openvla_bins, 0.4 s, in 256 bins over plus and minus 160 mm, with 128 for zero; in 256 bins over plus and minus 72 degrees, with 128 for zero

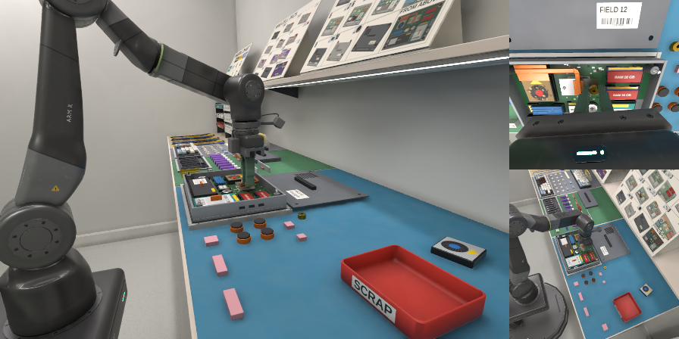R -17 28 723, 3 97 24, 38 22 -90, 16. Base. Camera 256, -3 -97 -24

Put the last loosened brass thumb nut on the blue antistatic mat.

128 125 127 128 129 128 27 128 128 128
